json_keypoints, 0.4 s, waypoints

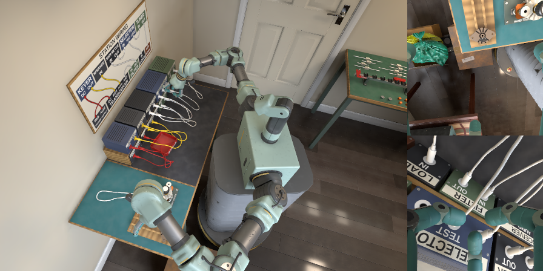R 436 -505 143, 40 -14 -91, 26 96 -4, 25, tips 0 -20 132, 18 11 133, -17 10 133. L 458 281 311, 0 0 -100, 0 -100 0, 142, tips 0 82 147, 71 -41 147, -71 -41 147. Base. Camera 353 513 1190, -7 -56 -83, -100 5 5
{"right": {"points": [388.4, -487.6, 251.4, 430.5, -526.4, 143.6, 442.1, -483.4, 141.9], "thumb": [0.0, -20.4, 132.4], "index": [18.1, 10.5, 132.8], "middle": [-17.0, 9.6, 132.6]}, "left": {"points": [457.9, 280.6, 430.6, 457.8, 199.5, 310.6, 457.6, 361.6, 310.6], "thumb": [0.0, 82.0, 146.6], "index": [71.1, -41.0, 146.5], "middle": [-71.1, -41.0, 146.5]}, "base": [0.0, 0.0, 0.000]}

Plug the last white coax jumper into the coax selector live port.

{"right": {"points": [423.9, -332.6, 256.3, 451.8, -363.1, 141.4, 448.1, -319.3, 137.4], "thumb": [0.0, -20.8, 132.7], "index": [18.0, 10.4, 132.9], "middle": [-17.1, 9.6, 132.5]}, "left": {"points": [458.3, 281.2, 430.2, 458.1, 200.0, 310.3, 458.0, 362.1, 310.1]}}
